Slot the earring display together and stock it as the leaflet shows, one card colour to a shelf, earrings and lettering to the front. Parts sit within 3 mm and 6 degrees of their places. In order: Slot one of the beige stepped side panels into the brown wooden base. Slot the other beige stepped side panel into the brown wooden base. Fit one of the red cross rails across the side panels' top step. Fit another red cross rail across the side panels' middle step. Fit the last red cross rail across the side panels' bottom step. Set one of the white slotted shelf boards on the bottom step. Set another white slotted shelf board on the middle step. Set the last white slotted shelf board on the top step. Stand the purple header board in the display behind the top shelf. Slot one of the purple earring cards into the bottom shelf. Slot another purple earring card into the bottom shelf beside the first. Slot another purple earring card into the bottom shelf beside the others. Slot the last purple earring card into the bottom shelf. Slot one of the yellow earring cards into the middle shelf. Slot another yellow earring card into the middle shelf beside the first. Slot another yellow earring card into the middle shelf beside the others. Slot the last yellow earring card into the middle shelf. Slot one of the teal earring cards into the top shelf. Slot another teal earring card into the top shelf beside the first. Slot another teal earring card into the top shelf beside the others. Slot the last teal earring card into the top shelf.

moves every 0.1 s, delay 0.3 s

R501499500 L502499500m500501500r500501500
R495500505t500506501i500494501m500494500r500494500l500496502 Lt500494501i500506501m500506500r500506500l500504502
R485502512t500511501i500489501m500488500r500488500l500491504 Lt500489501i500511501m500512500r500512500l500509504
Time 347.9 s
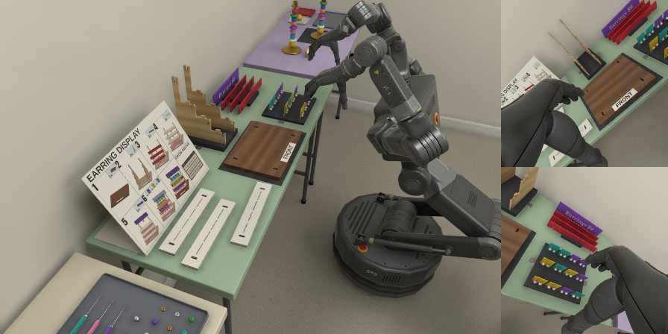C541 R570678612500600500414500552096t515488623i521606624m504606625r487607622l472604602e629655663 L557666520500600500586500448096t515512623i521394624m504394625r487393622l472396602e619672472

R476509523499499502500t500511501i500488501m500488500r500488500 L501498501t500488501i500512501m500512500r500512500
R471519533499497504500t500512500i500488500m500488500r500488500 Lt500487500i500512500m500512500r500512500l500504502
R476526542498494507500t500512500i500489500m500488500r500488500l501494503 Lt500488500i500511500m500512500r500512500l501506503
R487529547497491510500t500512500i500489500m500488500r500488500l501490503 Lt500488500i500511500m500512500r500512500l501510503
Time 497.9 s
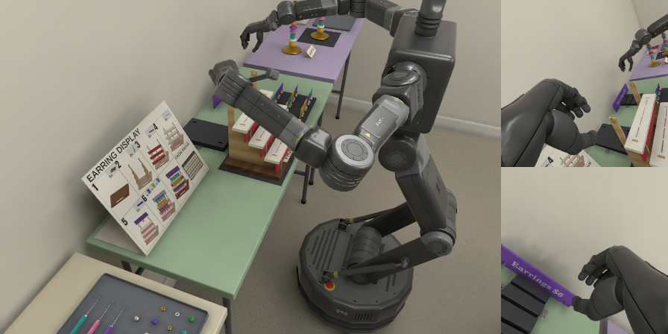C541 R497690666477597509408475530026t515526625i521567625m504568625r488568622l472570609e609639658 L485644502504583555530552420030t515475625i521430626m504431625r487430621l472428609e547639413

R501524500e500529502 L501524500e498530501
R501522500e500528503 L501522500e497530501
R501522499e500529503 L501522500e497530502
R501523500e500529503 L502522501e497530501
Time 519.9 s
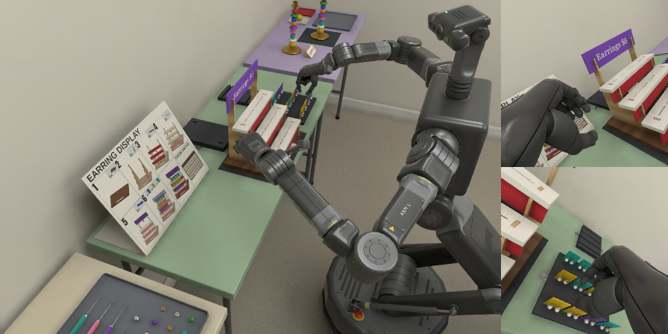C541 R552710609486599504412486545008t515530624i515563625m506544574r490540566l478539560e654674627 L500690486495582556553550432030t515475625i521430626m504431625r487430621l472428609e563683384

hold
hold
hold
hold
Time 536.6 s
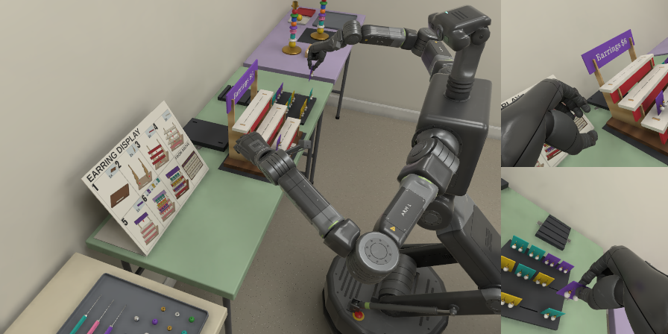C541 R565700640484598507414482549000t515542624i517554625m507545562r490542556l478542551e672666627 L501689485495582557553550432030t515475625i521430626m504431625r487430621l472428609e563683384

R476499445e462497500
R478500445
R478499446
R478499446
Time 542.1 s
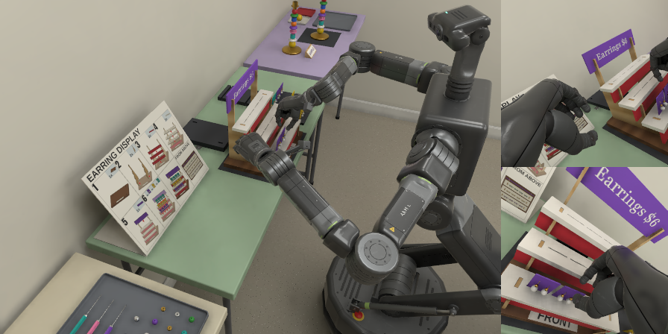C541 R528705546485599506414484549008t515531624i515564626m507543574r490540564l478540558e600666597 L500690485495582557553550432030t515475625i521430626m504431625r487430621l472428609e563682384

R517505559
R515507558501501501500
R513508559
R510509559
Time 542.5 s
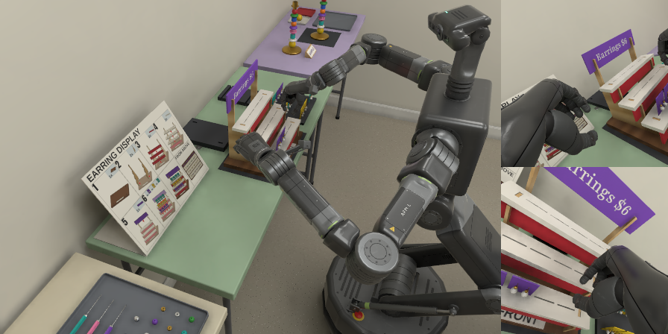C541 R533702563485599506414484549008t515531624i515564626m507543574r490540566l478539559e613664610 L500690485495582557553550432030t515475625i521430626m504431625r487430621l472428609e563682384

R507509560
R505510559
R502511559
R499512559500500501500
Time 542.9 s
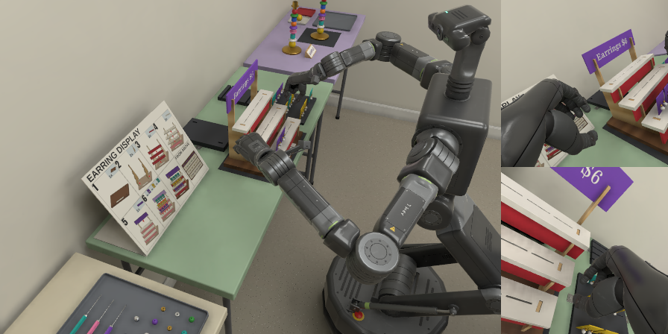C541 R538706590484598507415483549008t515531624i515564626m507544574r490540566l479539559e630667620 L500690485495582557553550432030t515475625i521430626m504431625r487430621l472428609e563682383

R495513558
R493513558
R490514557
R488516556
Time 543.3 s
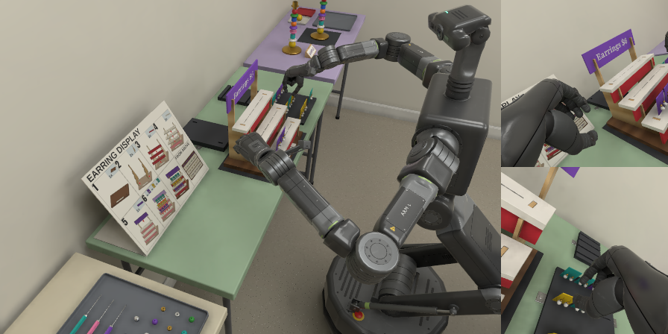C541 R538711613484598507415483549008t515531624i515564626m507544574r490540566l479539559e641669624 L500690485495582557553550432030t515475625i521430626m504431625r487430621l472428609e563682383

R486519552
R487522545
R491525528
R495525513501500501500
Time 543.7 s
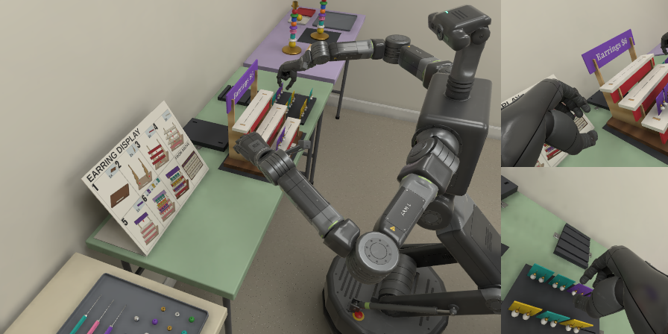C541 R533718636484598506415483549008t515531624i515564626m507544574r490540566l479539559e642672625 L500690485495582557553550432030t515475625i521430626m504431625r487430621l472428609e563682383

R498519502
R500511500
R500504499
hold
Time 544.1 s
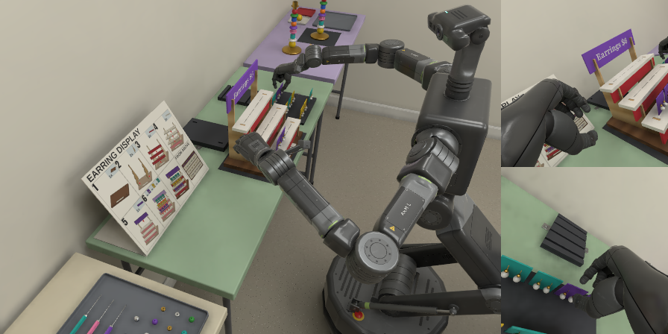C541 R530726646484598507415482549008t515531624i515564626m507544574r490540566l479539559e637675623 L500690485495582557553550432030t515475625i521430626m504431625r487430621l472428609e563682383

hold
hold
hold
hold
hold
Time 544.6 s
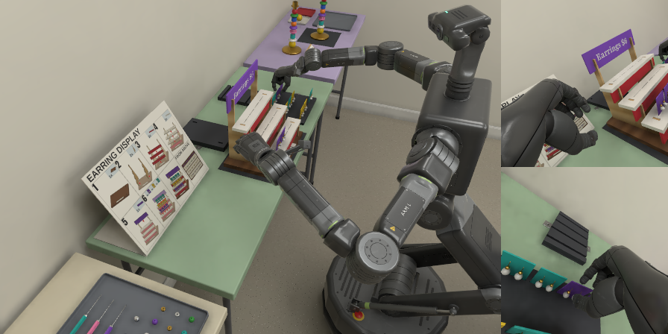C541 R530730646483598507415482549008t515531624i515564626m507544574r490540566l479539559e637677622 L500690485495582557553550432030t515475625i521430626m504431625r487430621l472428609e563682383

R501499499
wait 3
Rt500505500i500494500
hold
Rt500505500i501494500
Rt500505500i501494500
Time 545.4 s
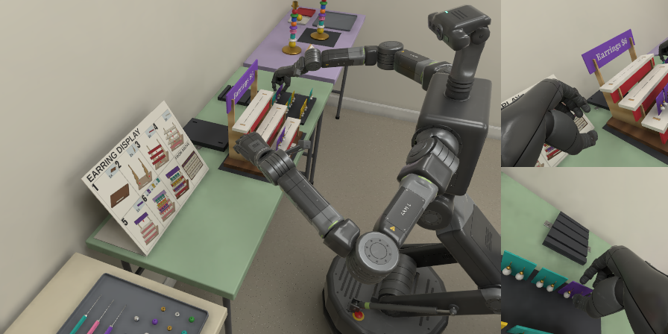C541 R530730646483598507415482549008t515531624i515564626m507544574r490540566l479539559e637677622 L500690485495582557553550432030t515475625i521430626m504431625r487430621l472428609e563682383

Rt500505500i501494500
Rt500505500i501494500
Rt500505500i500496499
Rt500503499i501494498
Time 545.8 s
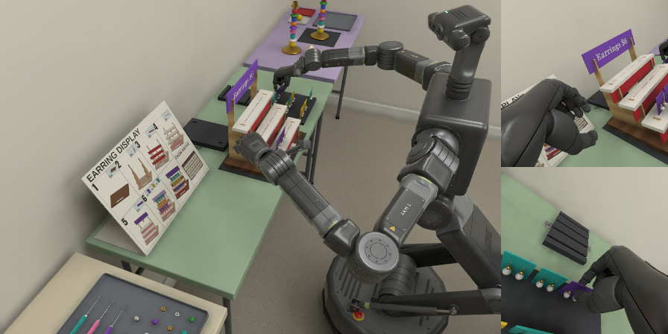C541 R530730646483598507415482549000t515537625i516556626m507544574r490540566l479539559e637677622 L500690485495582557553550432030t515475625i521430626m504431625r487430621l472428609e563682383

Rt501508497i501491497m500500498r500500498l500500498
R501499500t501512495i502488496m500500497r500500497
R501491499i502489496m500500497l501500497
R501476499i502490496m500500497r500500497
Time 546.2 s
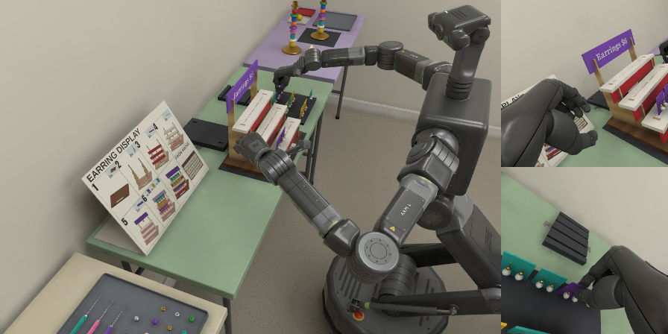C541 R529730646483598507415482549000t515539625i517552626m507544574r490540566l479539559e637677622 L500690485495582557553550432030t515475625i521430626m504431625r487430621l472428609e563682383

R503458499m500500497r500500497l501501498
R506443497t502511496m500500497l500500498
R513444493t503512496i501492497m500500497r500500497l500500498
R522446489
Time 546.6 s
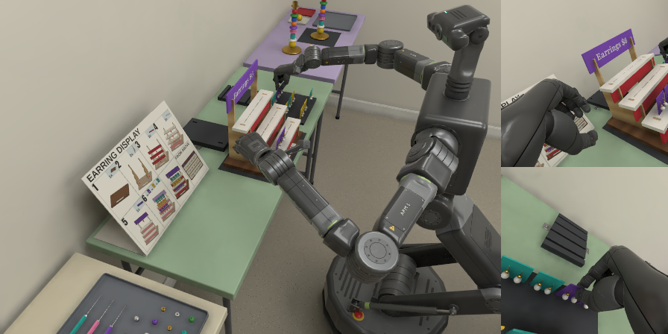C541 R529725646483598507415482549000t514539625i517550625m507544570r490540562l479540556e637676622 L500690485495582556553550432030t515475625i521430626m504431625r487430621l472428609e563682383

R533457483i501493497m500500497r500501497l500501498
R542468478e538486508
R546481473499500499500e542492507
R545492468m500501498r500501498l500501498e538494504
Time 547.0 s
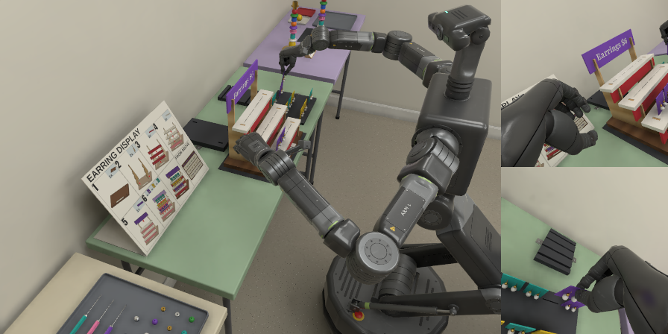C541 R535704643483598508415481549000t514538625i517550625m507544566r490540559l479540554e642668625 L500690485495582557553550432030t515475625i521430626m504431625r487430621l472428609e563682383

R530501460e523499502
R507503451499499499500
R489507445t504513495i501494497r499502499
R481505442
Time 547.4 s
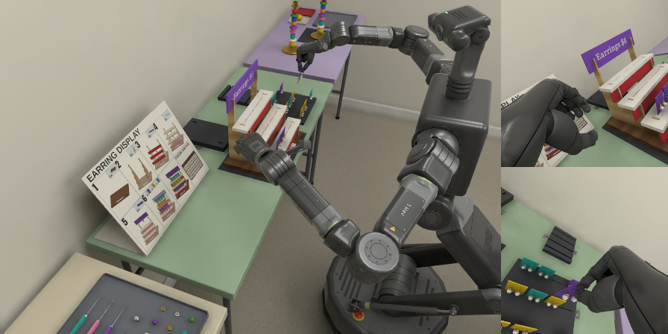C541 R552697632483598507415482549000t514538625i517550625m507544564r490541557l478541552e658664627 L501689485495582557553550432030t515475625i521430626m504431625r487430621l472428609e563683383

R482505443
R483504443
R483504443
R483504443
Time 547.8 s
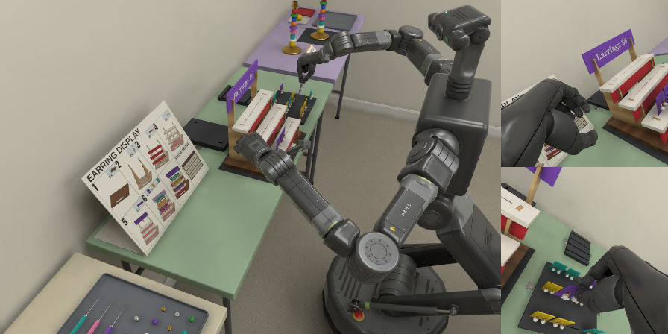C541 R549699610484598507414483549000t515538624i517550625m507545563r490543556l478542551e652664627 L500690485495582557553550432030t515475625i521430626m504431625r487430621l472428609e563683384

R483504444499500499500
R483504444e453496478
R483504444
R483504444
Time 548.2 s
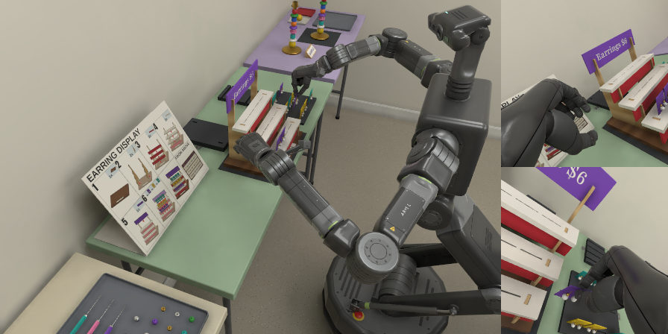C541 R542701590484599507414483549000t515538624i517550625m507545563r490543556l478542551e636664623 L500690485495582557553550432030t515475625i521430626m504431625r487430621l472428609e563683384

R486506449500499500500
R489508459
R493509473
R497508488
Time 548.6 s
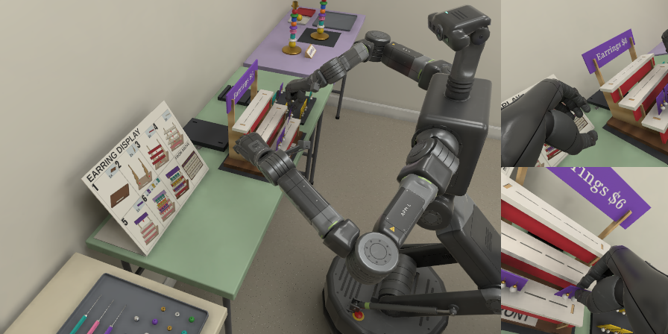C541 R534703565485599506414484549000t515538624i517550625m507545563r490543556l478542551e617663613 L500690485495582557553550432030t515475625i521430626m504431625r487430621l472428609e563682384

R500505498t505513496
hold
hold
hold
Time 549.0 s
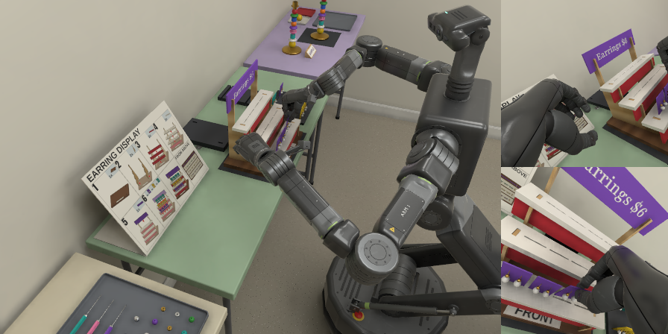C541 R531707556485599506414484548000t515538624i517550625m507545563r490543556l478542551e608665605 L500690485495582557553550432030t515475625i521430626m504431625r487430621l472428609e563682384

R501501501499504497500
R501502502498508495500
R500501503499508495500
R500500502499506496500
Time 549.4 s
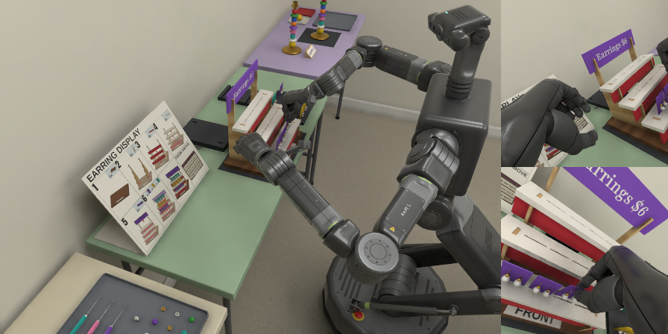C541 R531707556485599506414484549000t515538624i517550625m507545563r490543556l478542551e608665605 L500690485495582557553550432030t515475625i521430626m504431625r487430621l472428609e563682384

hold
hold
hold
hold
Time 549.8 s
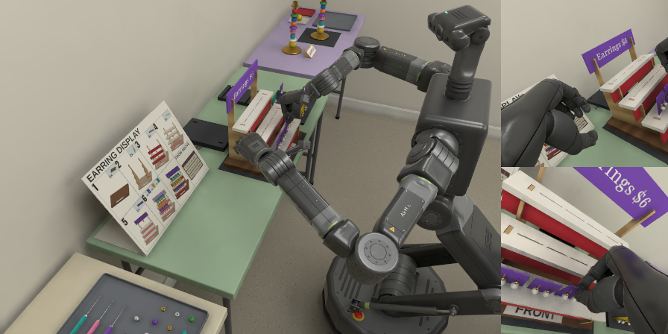C541 R531708556492600505418491557000t515538624i517550625m507545563r490543556l478542551e605665603 L500690485495582557553550432030t515475625i521430626m504431625r487430621l472428609e563682384

hold
R502499502
hold
hold
R501499501
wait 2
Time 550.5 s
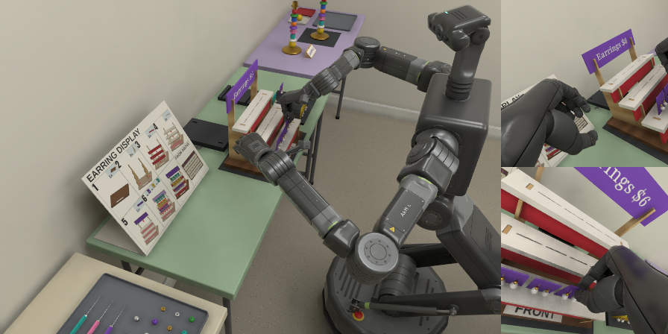C541 R531708557493600505418491557000t515538624i517550625m507545563r490543556l478542551e605665603 L500690485495582557553550432030t515475625i521430626m504431625r487430621l472428609e563682384

R501501500501500500500
R500504499502499500500
R500506499
R501506500
R501504501
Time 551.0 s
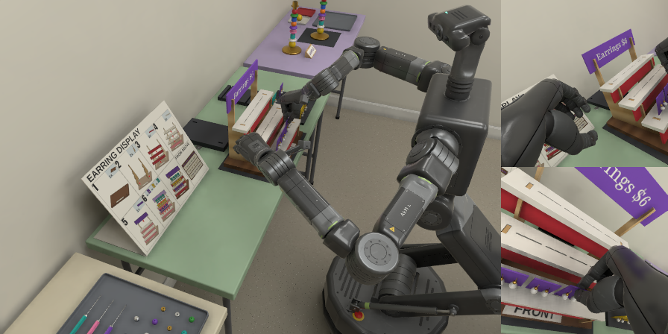C541 R531709557493600506418491557000t515538624i517550625m507545563r490543556l478542551e605665603 L500690485495582557553550432030t515475625i521430626m504431625r487430621l472428609e563682384

hold
hold
hold
Rt502507498i500497499
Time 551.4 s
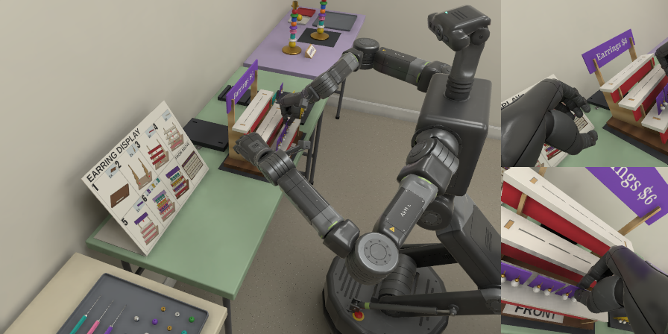C541 R531711557493600507418490556000t515538624i517550625m507545563r490543556l478542551e605666602 L500690485495582557553550432030t515475625i521430626m504431625r487430621l472428609e563682384

Rt500501500i500501500
Rt500499500
Rt501499500i500502501
Rt501498500i500503501
Rt501498499i500504501
Rt500492499i498513500m500499504r500499504l500499503
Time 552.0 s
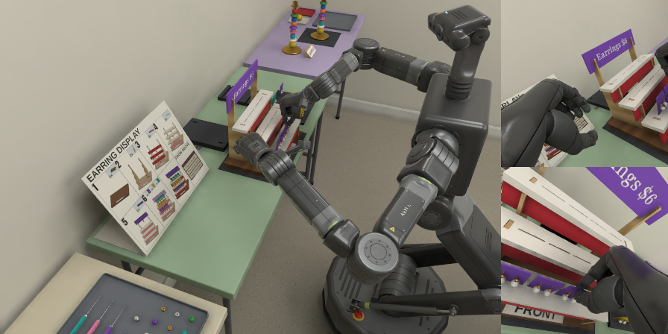C541 R531711557493600507418490556000t514536625i518550625m507545563r490543556l478542551e605666602 L500690485495582557553550432030t515475625i521430626m504431625r487430621l472428609e563682384

Rt500491500i498515501m500499507
Rt500495500i498510499m500498507r500498507l501498506
Rt500500501m500500505r500500504
Rt500503500m499500504r500501503l500500503
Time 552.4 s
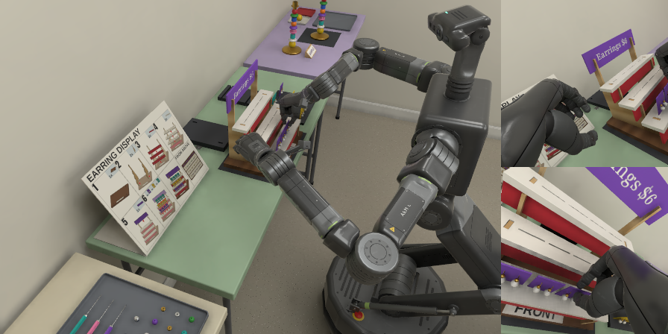C541 R531711557493600507418490556004t515531624i517557626m507544565r490542558l478541552e605666602 L500690485495582557553550432030t515475625i521430626m504431625r487430621l472428609e563682384

Rr500500502l500500502
R502491501m500500502
R502476502
R504468512i500499500r500499501l501500501
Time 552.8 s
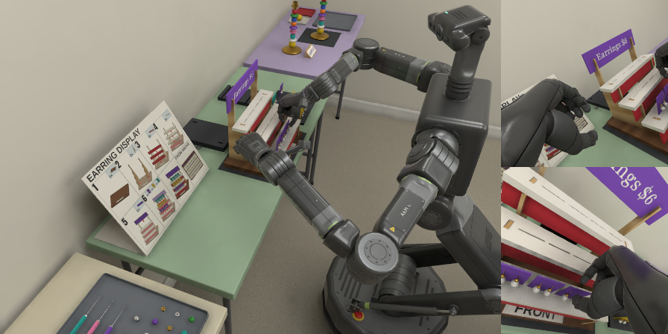C541 R531711557493600507418490556009t515529625i515564625m506543572r490542563l478540557e605666602 L500690485495582557553550432030t515475625i521430626m504431625r487430621l472428609e563682384

R507471529
R510483546500499501500r500499501
R511497555r500500501
R512508558500499501500
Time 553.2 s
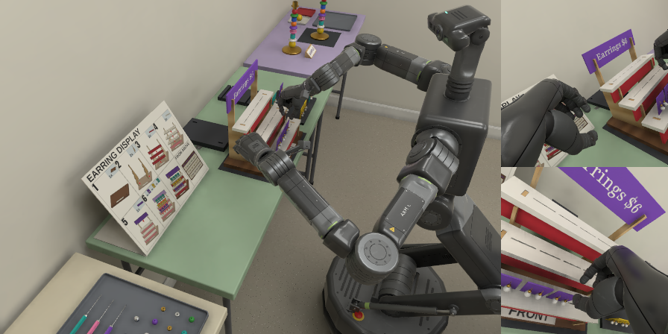C541 R532703560493599507418490556008t515530624i515564625m507543574r490541565l479539559e606662603 L500690485495582557553550432030t515475625i521430626m504431625r487430621l472428609e563682383

R512512559500499501500
R512511558501499502500
R512511559501499502500
R511511557
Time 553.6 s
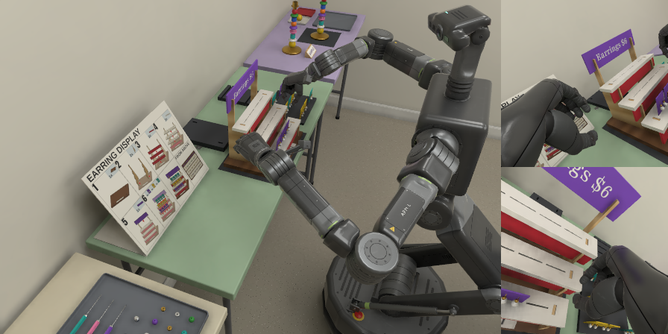C541 R535702581491599507417489555008t515530624i516563625m507543574r490540566l479539559e619662614 L500690485495582557553550432030t515475625i521430626m504431625r487430621l472428609e563683384

R509511558500499501500
R506512558500498502500
R504513559
R502513559500499502500
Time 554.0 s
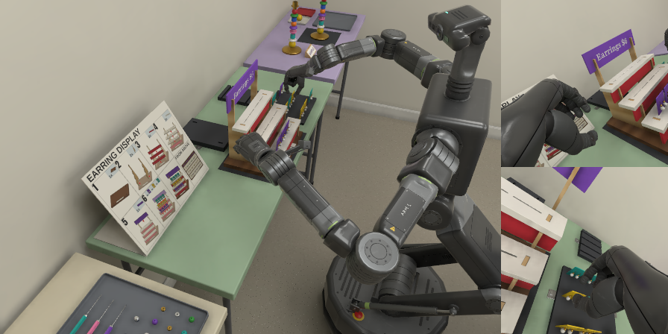C541 R539707604490599507417487554008t515530624i516563625m507543574r490540566l479539559e635665622 L500690485495582557553550432030t515475625i521430626m504431625r487430621l472428609e563682383

R499513558500499502500
R496513558501498503500
R494514557501498503500
R492516555501498502500
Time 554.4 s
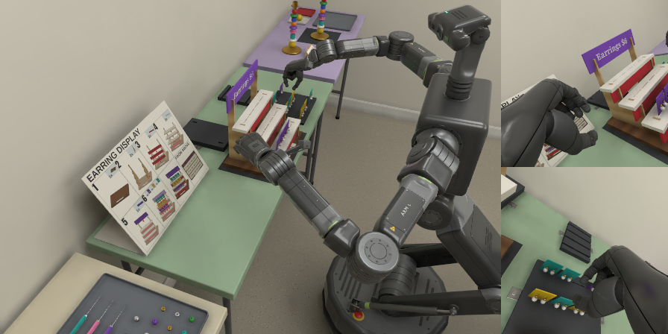C541 R540713627487599507416486552008t515530624i516563625m507543574r490540566l479540559e645668625 L500690485495582557553550432030t515475625i521430626m504431625r487430621l472428609e563683384

R490520551500498502500
R490523539
R494525520
R497521506501500501500
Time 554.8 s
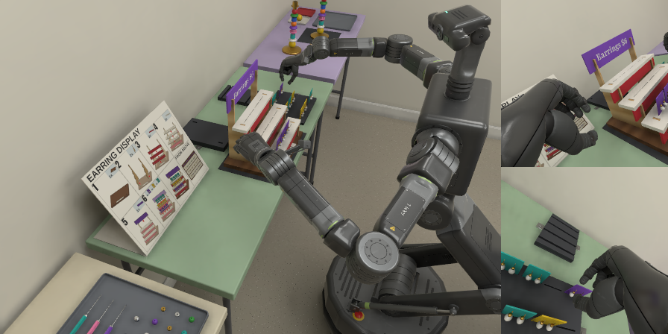C541 R537719650485599507415483550008t515530624i516563625m507543574r490540566l479540559e644671625 L500690485495582557553550432030t515475625i521430626m504431625r487430621l472428609e563683384

R500515500
R500506499
R500502499
hold
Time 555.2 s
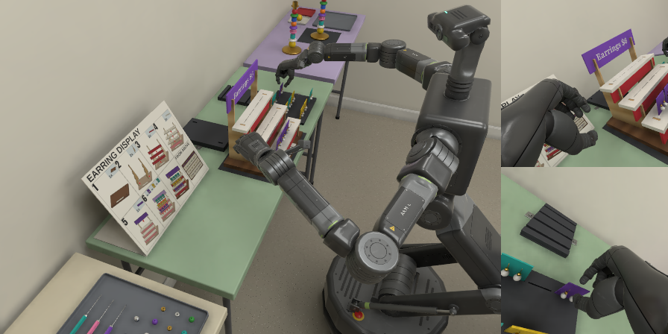C541 R534728658483598507415482549008t515530624i516563625m507543574r490540566l479540559e639676623 L500690485495582557553550432030t515475625i521430626m504431625r487430621l472428609e563682383

hold
hold
hold
hold
hold
